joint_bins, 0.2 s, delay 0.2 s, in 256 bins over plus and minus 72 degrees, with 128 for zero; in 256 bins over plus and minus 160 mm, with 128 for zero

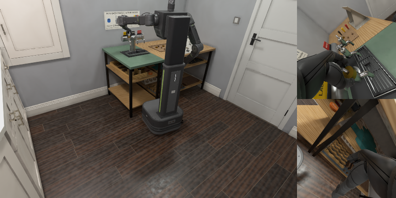R joints -40 13 0 84 0 -12 0, 164 -299 601, -7 -18 -98, 99 13 -10, 81, tips 13 -10 103, 18 89 104, 3 90 105, -10 90 102, -24 88 86. L joints 81 39 -91 60 121 -59 -63, 619 205 991, 0 -1 -100, -30 96 -1, 29, tips 12 -18 104, 21 -60 106, 5 -60 106, -9 -36 47, -18 -35 43. Torso joints 802. Base. Camera -1463 990 1515, 74 -39 -55, -44 -90 5

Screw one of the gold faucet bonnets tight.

128 128 128 128 128 128 128 255 128 128 128 128 128 128 128 128 128 128 128 128 128 128 128 128 128 128 128 128 128 128 127 128 130 128 128 127 128 128 126 128 128 128 128 128 128 128 128 128 128 128
